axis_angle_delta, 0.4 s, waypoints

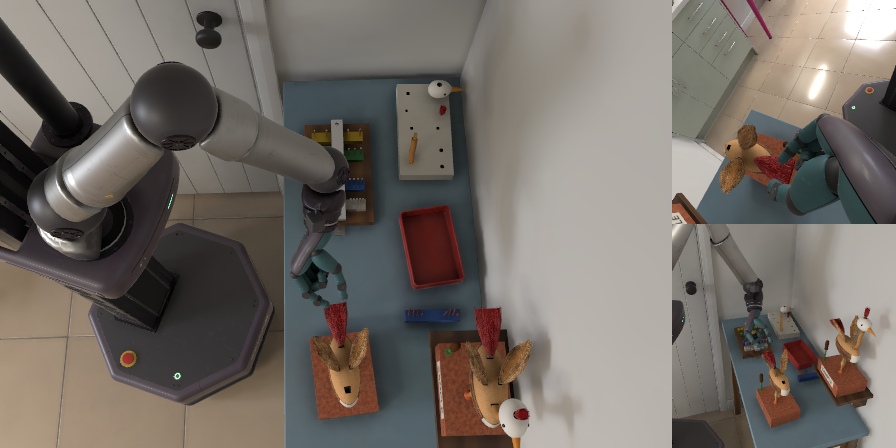R 486 22 1043, 70 -46 -54, -70 -57 -43, 11, tips 15 29 124, 15 65 125, 7 43 74, -10 40 66, -21 39 60. Base. Camera 569 -197 2178, -10 29 -95, 95 32 0

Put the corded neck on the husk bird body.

position: 1.0 6.8 -0.1; rotation: -0.16 -0.16 0.97 28.6; gripper: 1.1; thumb: 0.0 0.0 0.0; index: 0.0 0.0 -0.1; middle: 0.0 0.0 0.0; ring: 0.0 0.0 0.0; little: 0.0 0.0 0.0
base: 0.0 0.0 0.0
